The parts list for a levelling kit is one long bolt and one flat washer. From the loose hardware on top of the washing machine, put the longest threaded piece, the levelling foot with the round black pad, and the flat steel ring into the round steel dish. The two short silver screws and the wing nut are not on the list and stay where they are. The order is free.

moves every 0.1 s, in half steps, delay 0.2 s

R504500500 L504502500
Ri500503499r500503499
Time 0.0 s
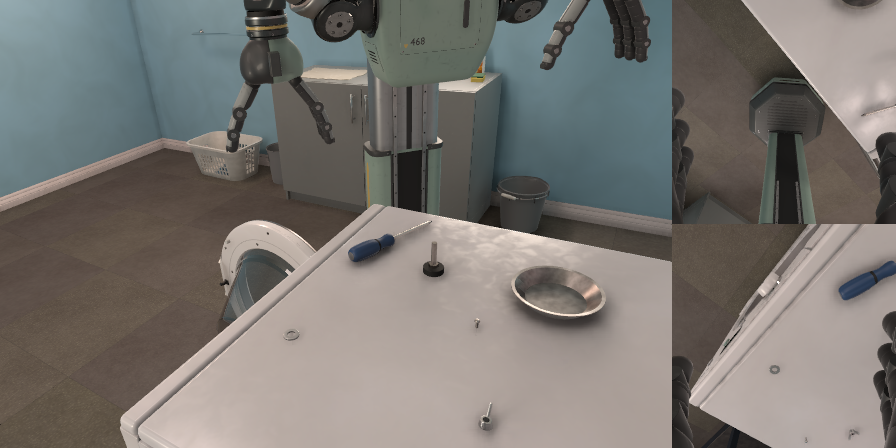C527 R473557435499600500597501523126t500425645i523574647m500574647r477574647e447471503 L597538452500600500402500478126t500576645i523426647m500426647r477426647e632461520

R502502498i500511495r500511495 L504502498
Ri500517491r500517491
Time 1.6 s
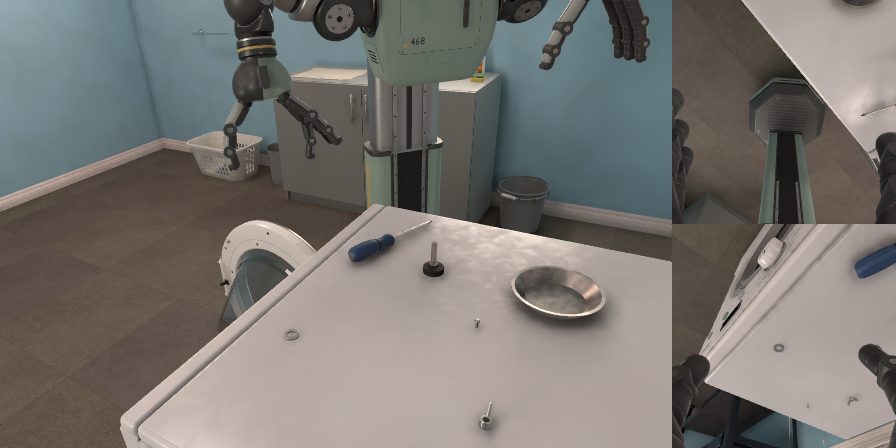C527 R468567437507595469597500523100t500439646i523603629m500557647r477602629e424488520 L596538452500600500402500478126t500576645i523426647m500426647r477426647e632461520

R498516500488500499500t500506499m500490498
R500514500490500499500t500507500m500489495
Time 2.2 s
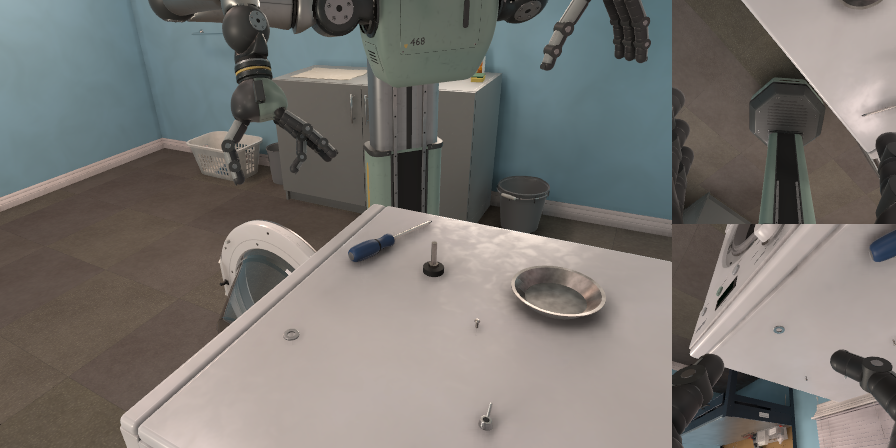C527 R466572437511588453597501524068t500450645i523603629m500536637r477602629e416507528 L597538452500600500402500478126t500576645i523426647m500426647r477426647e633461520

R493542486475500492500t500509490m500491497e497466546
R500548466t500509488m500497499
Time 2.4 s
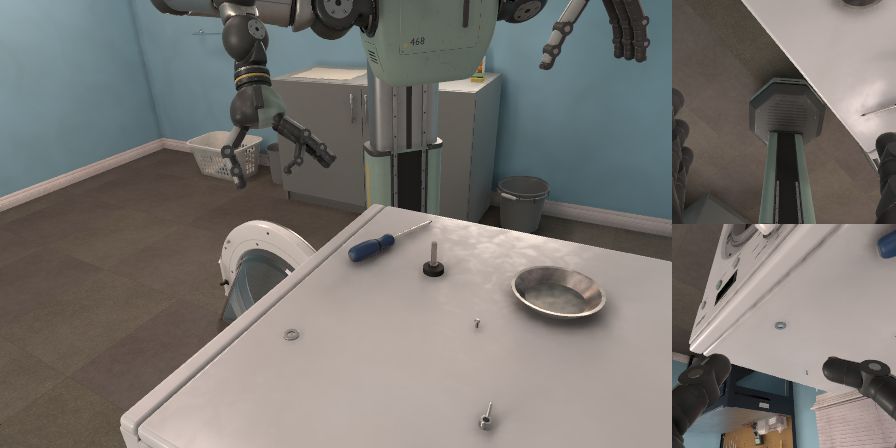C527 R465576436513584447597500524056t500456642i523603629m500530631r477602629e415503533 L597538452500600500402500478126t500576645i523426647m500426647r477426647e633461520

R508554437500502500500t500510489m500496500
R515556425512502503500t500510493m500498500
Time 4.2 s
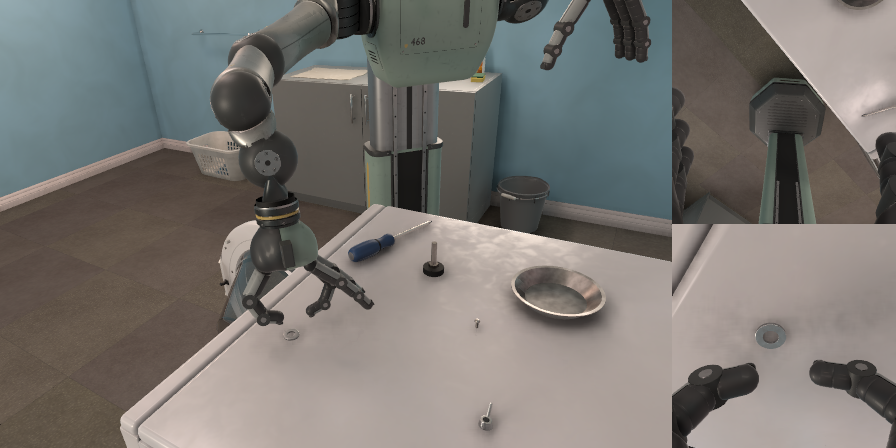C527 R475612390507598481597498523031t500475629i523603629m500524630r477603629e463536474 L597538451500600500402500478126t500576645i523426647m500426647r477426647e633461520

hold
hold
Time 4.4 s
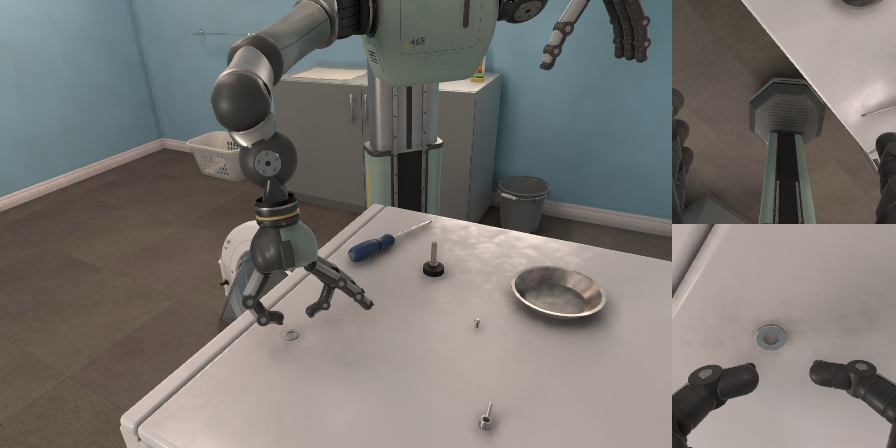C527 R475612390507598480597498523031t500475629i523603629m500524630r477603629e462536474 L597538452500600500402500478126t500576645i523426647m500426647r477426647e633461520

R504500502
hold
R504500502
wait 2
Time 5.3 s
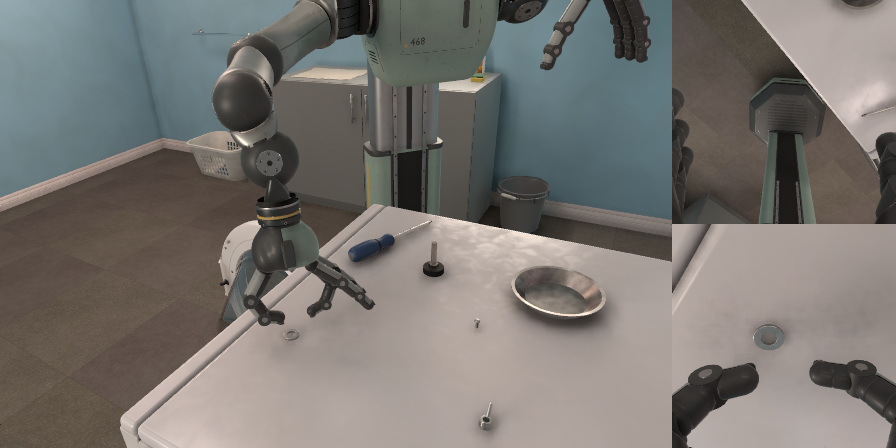C527 R476612390507598480597498523031t500475629i523603629m500524630r477603629e463536474 L597538452500600500402500478126t500576645i523426647m500426647r477426647e633461520

R496510498
R498510500
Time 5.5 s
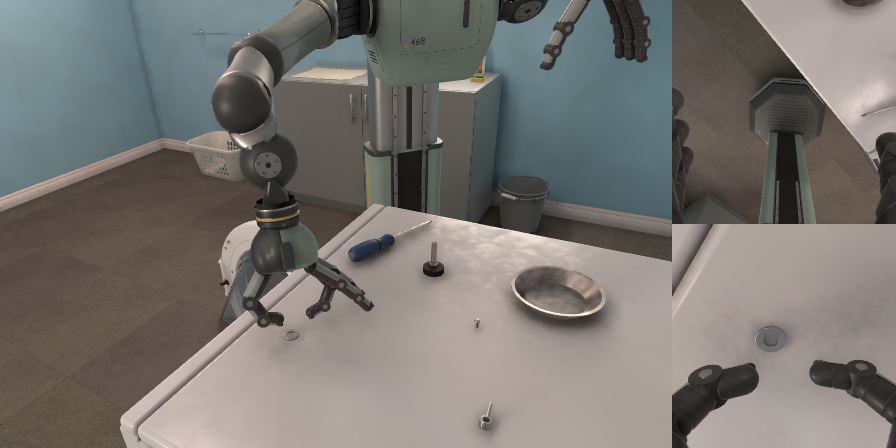C527 R475613390507598480597498523031t500475629i523603629m500524630r477603629e463536474 L597538452500600500402500478126t500576645i523426647m500426647r477426647e633461520

R500510500
R500510500
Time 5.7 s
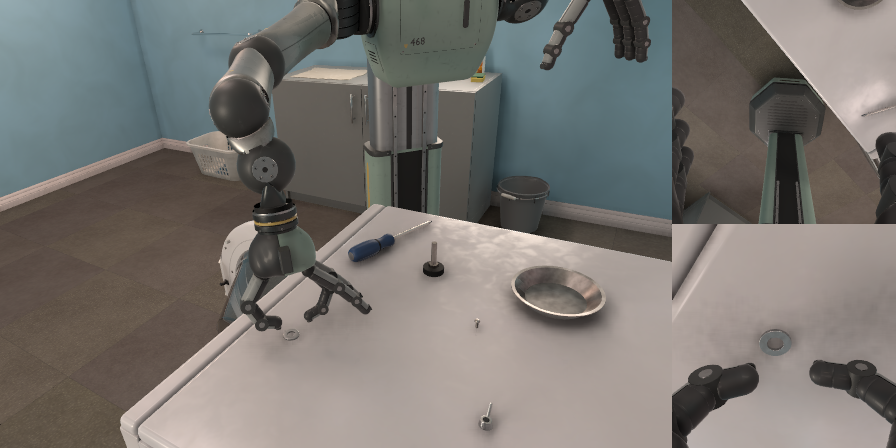C527 R474614389507598481597498524031t500475629i523603629m500524630r477603629e463536474 L597538452500600500402500478126t500576645i523426647m500426647r477426647e633461520

R500510500
R500512502
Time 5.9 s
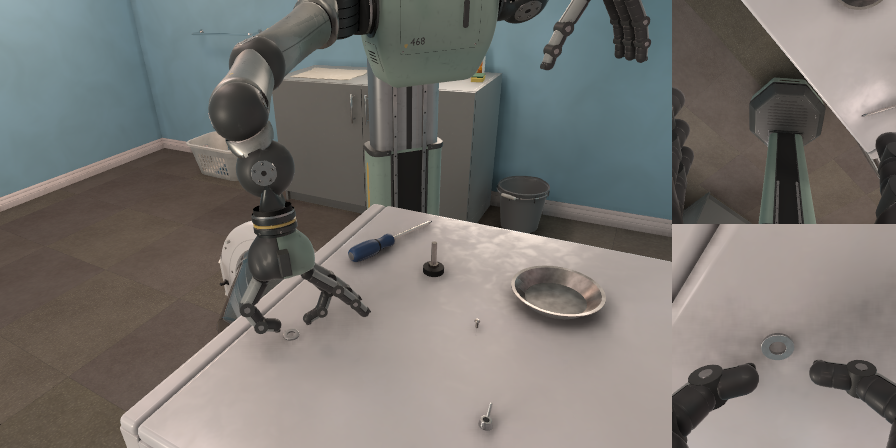C527 R474615389507598481597498524031t500475629i523603629m500524630r477603629e464537474 L597538452500600500402500478126t500576645i523426647m500426647r477426647e633461520

R500512502
R502510502
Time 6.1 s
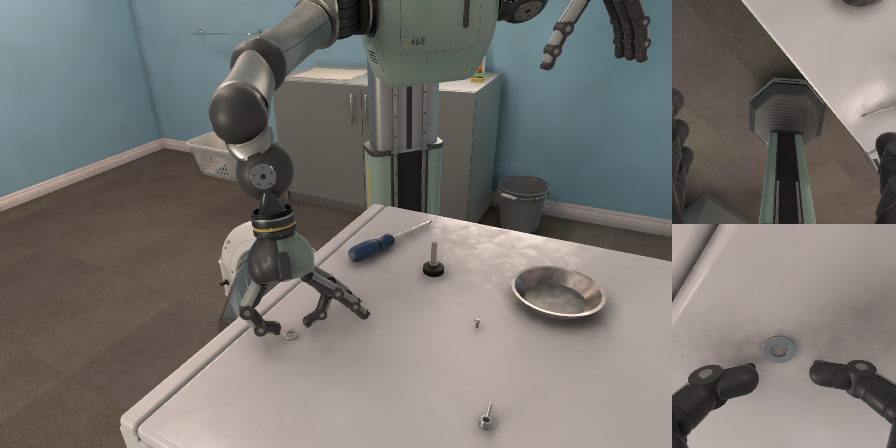C527 R474616389507598481597498524031t500475629i523603629m500524630r477603629e464537474 L597538452500600500402500478126t500576645i523426647m500426647r477426647e633461520

R502510502
R502512502
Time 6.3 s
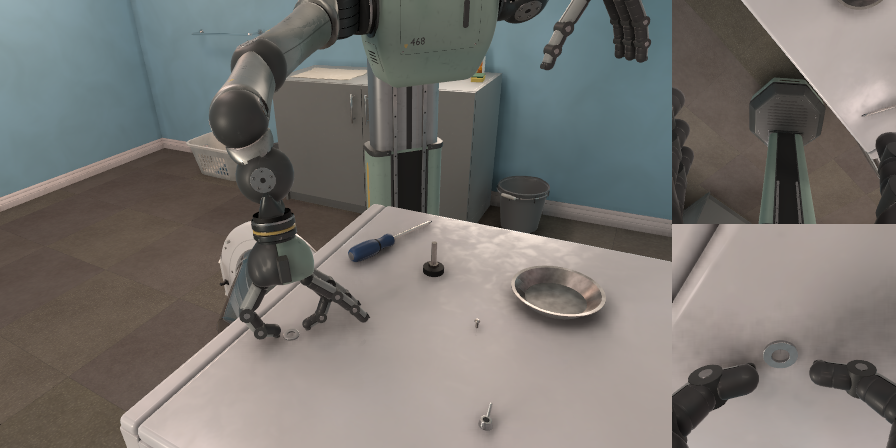C527 R473617389507598481597498524031t500475629i523603629m500524630r477603629e464538474 L597538452500600500402500478126t500576645i523426647m500426647r477426647e633461520

R502512502
R502500502
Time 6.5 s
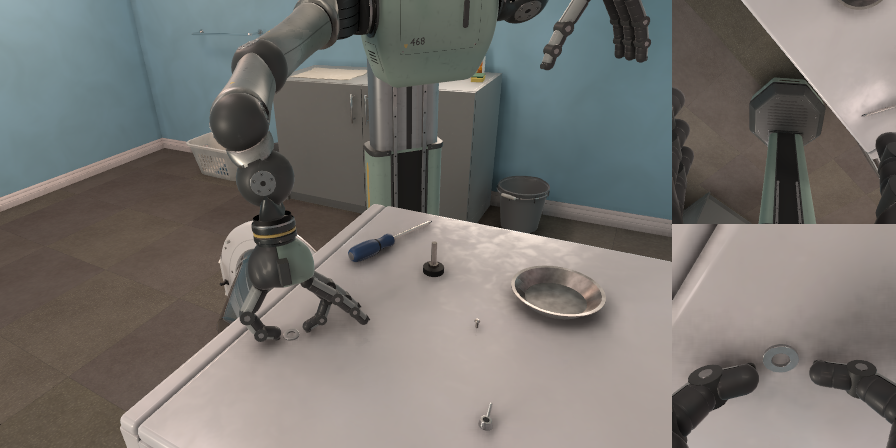C527 R474619389507598481597498524031t500475629i523603629m500524630r477603629e464538474 L597538452500600500402500478126t500576645i523426647m500426647r477426647e633461520

hold
hold
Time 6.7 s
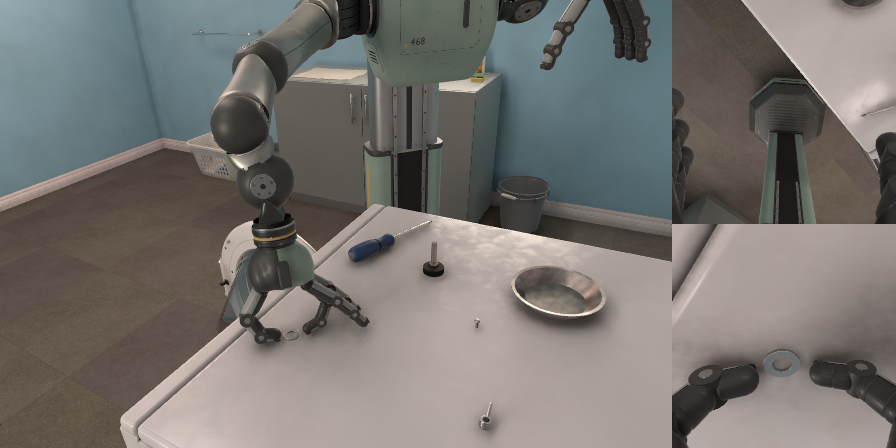C527 R473619389507598480597498524031t500475629i523603629m500524630r477603629e464538474 L597538452500600500402500478126t500576645i523426647m500426647r477426647e633461520

hold
hold
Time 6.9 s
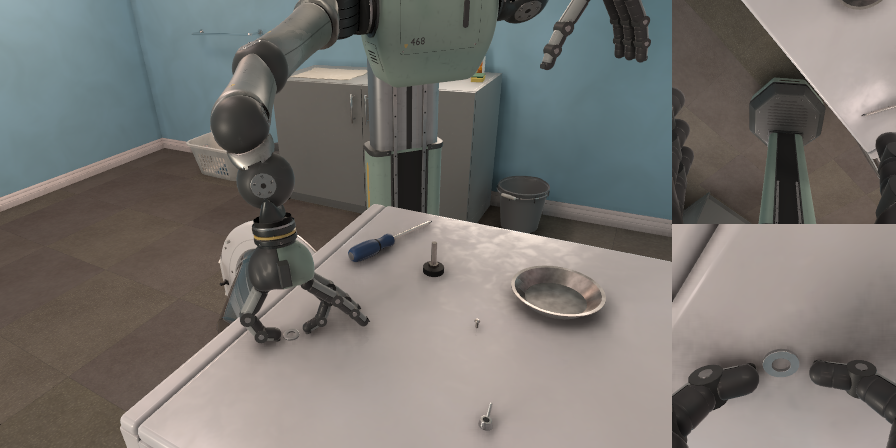C527 R474619389507598481597498524031t500475629i523603629m500524630r477603629e464538474 L597538452500600500402500478126t500576645i523426647m500426647r477426647e633461520

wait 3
R502502500
hold
R504504502t500498500
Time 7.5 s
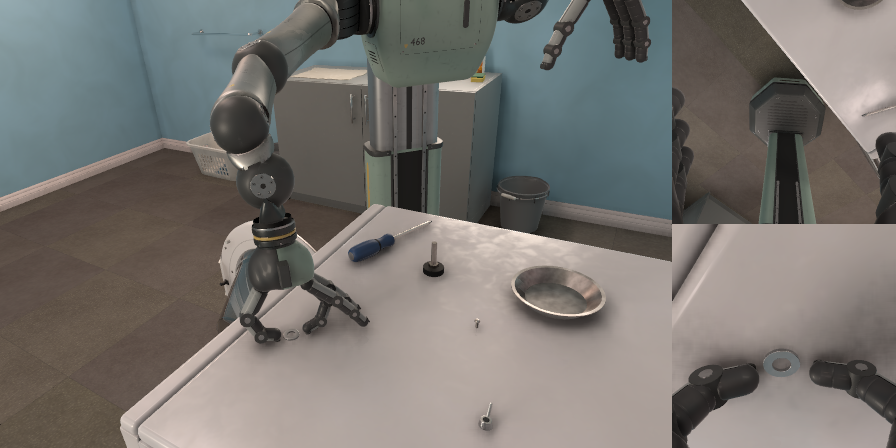C527 R473619389507598481597498524031t500475629i523603629m500524630r477603629e464538474 L597538452500600500402500478126t500576645i523426647m500426647r477426647e633461520

Rt500502500m500496500
Rt500503500m500495500
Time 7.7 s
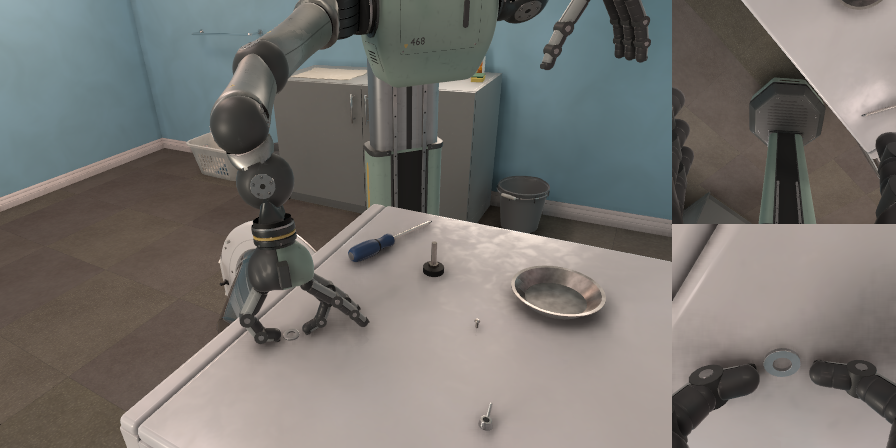C527 R474619389507598480597498524031t500475628i523603629m500524630r477603629e464538474 L597538452500600500402500478126t500576645i523426647m500426647r477426647e633461520

R502502502t500504500
Rm500495500
Rt500503500m500495500
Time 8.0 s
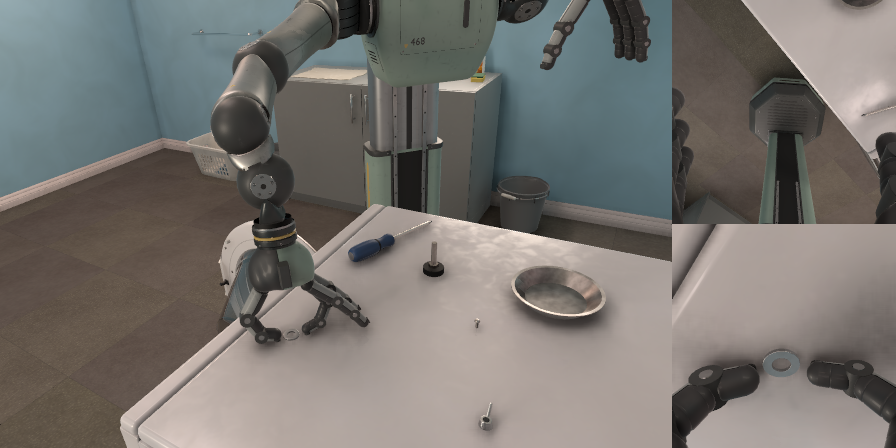C527 R474619389507598480597498524026t500476628i523603628m500520630r477603629e464538474 L597538452500600500402500478126t500576645i523426647m500426647r477426647e633461520

R502504502m500495500
Rt500503500m500495500
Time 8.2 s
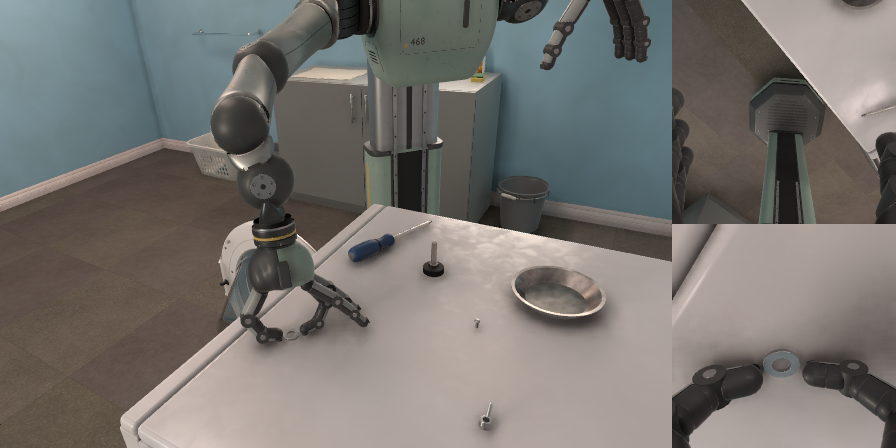C527 R474619389507598481597498524022t500478628i523603628m500518630r477603629e464538474 L597538452500600500402500478126t500576645i523426647m500426647r477426647e633461520

R502502502t500503501m500495501
Rt500499500i500500501m500499499r500500501
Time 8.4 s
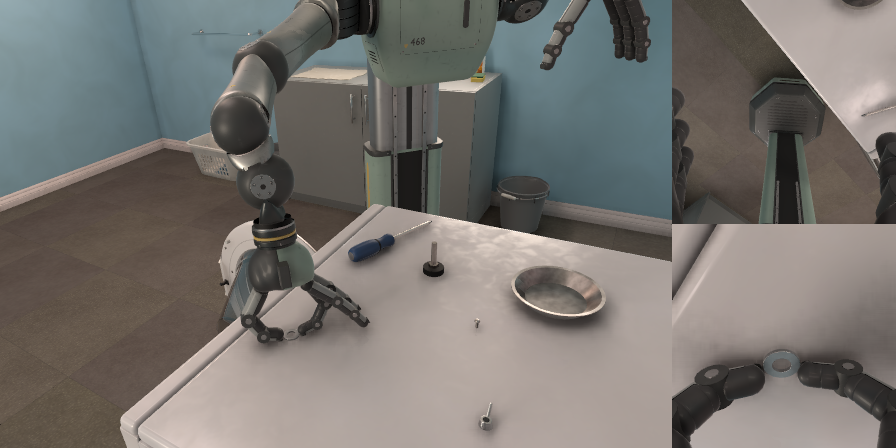C527 R473619389507598480597498524018t500479628i523603628m500515630r477603629e464538474 L597538452500600500402500478126t500576645i523426647m500426647r477426647e633461520

Rt500502499i500498502m500496497r500498502
Ri500495505m500495496r500495505
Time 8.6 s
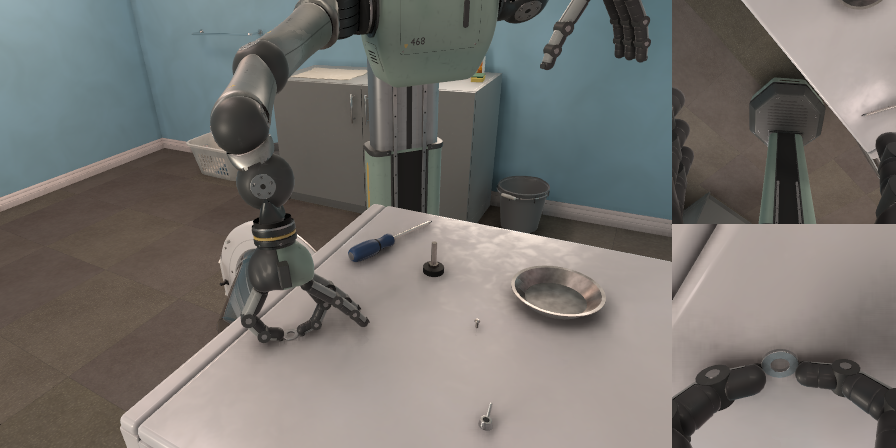C527 R474619389507598480597498524018t500479629i523603628m500515631r477603629e464538474 L597538452500600500402500478126t500576645i523426647m500426647r477426647e633461520

Rt500504499i500494505m500494497r500494505
Ri500494505r500494505
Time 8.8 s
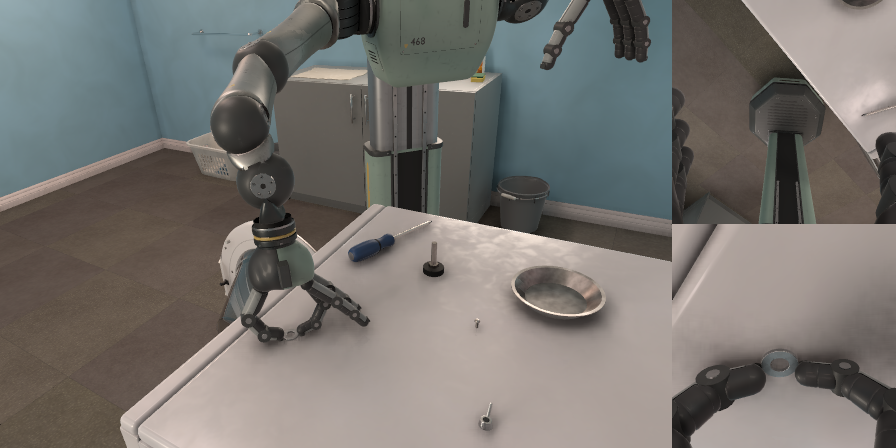C527 R474619389507598480597498524018t500479628i523603629m500515630r477602630e464538474 L597538452500600500402500478126t500576645i523426647m500426647r477426647e633461520

Ri500494505m500494498r500494505
Ri500494505r500494505
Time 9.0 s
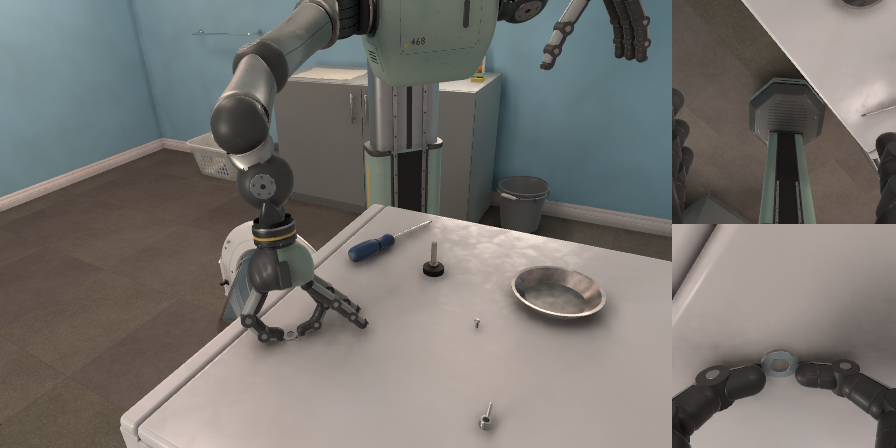C527 R474619389507598481597498524018t500479628i523601630m500515630r477598633e464538474 L597538452500600500402500478126t500576645i523426647m500426647r477426647e633461520

R502500500i500494505r500493505
R502492500r500497502
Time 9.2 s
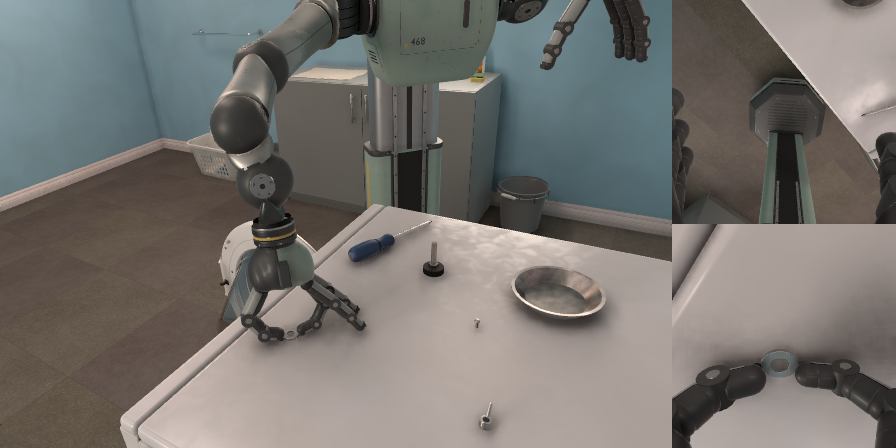C527 R474619389507598481597497524018t500479629i523601631m500515631r477596635e465538474 L597538452500600500402500478126t500576645i523426647m500426647r477426647e633461520

R502484500498500502500
R502478502t500503499i500494505r500499501
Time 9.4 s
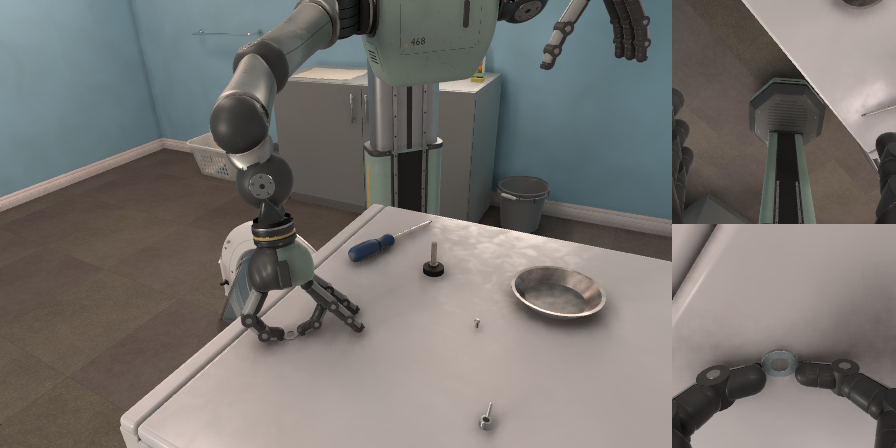C527 R474619389508598481597497524018t500479629i523599632m500515631r477591639e464538474 L597538452500600500402500478126t500576645i523426647m500426647r477426647e632461520

R502470502t500502499i500494504m500496498r500499500
R502460502i500497502r500501499
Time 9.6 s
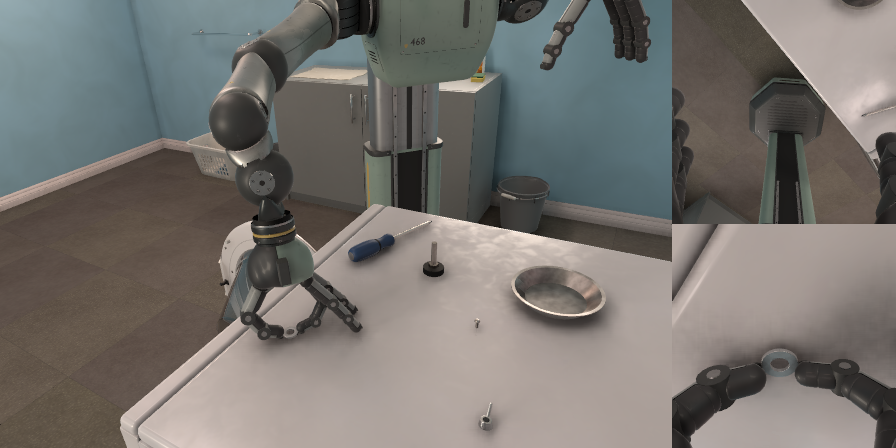C527 R473617389507598480597498524018t500479629i523596635m500515631r477591638e463537474 L597538451500600500402500478126t500576645i523426647m500426647r477426647e632461520

R504466500i500500499r500504497
Ri500499500
